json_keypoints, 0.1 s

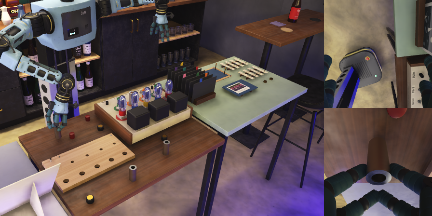R 370 -406 82, -8 -39 -92, 97 -22 1, 22, tips 18 -18 130, 19 20 131, -19 5 125, -19 -5 125. L 372 399 305, 0 0 -100, 93 -37 0, 112, tips 19 66 131, 19 -66 131, -19 -66 131, -19 66 131. Base. Camera 1388 -1096 952, -45 71 -54, 82 57 7
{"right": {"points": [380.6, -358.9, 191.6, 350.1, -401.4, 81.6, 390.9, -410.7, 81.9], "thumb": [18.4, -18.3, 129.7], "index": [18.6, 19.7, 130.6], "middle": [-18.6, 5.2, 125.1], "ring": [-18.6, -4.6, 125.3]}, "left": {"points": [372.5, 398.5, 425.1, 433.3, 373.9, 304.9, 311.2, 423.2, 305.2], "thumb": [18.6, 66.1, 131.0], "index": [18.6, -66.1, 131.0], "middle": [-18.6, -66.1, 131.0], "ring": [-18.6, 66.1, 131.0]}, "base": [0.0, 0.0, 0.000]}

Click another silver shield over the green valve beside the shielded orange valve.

{"right": {"points": [380.7, -316.0, 232.8, 365.8, -363.7, 122.9, 392.5, -364.8, 123.0], "thumb": [18.5, 8.5, 116.7], "index": [18.6, -22.3, 104.6], "middle": [-18.6, -18.9, 109.0], "ring": [-18.6, 19.4, 108.7]}, "left": {"points": [372.1, 398.7, 425.2, 432.9, 374.0, 305.1, 310.7, 423.3, 305.3]}, "base": [0.1, 0.1, 0.000]}
